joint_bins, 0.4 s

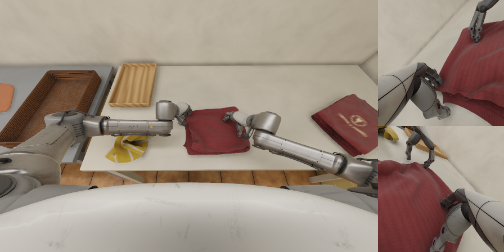R joints 13 60 -54 125 18 -49 42, 480 -236 22, 2 1 -100, 86 51 2, 102, tips 9 -8 134, 25 111 135, 7 110 135, -11 104 131. L joints 43 38 -81 113 12 -61 68, 537 26 25, 2 -1 -100, -87 50 -2, 60, tips 12 -13 134, 25 -89 135, 6 -89 135, -11 -89 131. Torso joints 794. Base. Head 0 60. Camera 120 -1 675, 49 0 -87, 0 -100 0

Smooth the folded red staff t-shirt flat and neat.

128 128 128 128 128 128 128 242 128 128 128 128 128 128 128 128 128 128 128 128 125 141 131 137 130 132 125 146 128 128 128 128 128 128 128 128 128 128 128 128 128 128 128 128 128 128
